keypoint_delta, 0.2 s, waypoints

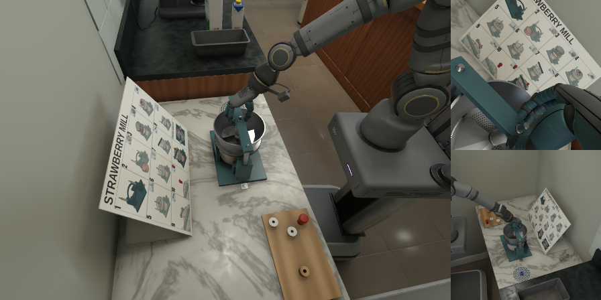R 57 479 475, 5 100 0, -98 5 -17, 23, tips 13 21 104, 20 56 105, 6 57 105. Base. Camera 666, 2 80 60, 100 -3 0

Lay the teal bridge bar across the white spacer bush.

R502509500493501500502500502t500499500i500501500m500501500 B500500500
